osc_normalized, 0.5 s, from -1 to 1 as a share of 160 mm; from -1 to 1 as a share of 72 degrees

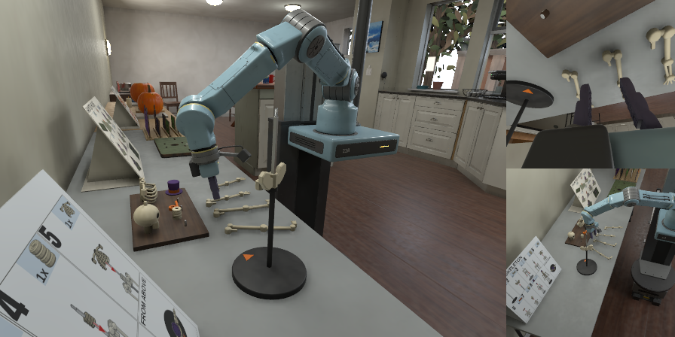R 293 -553 80, 10 19 -98, -96 27 -4, 38. Camera 931 -744 363, -86 40 -31, 41 91 2

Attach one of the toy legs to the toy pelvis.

[-0.103, -0.008, -0.205, 0.042, 0.020, -0.042, -0.05]
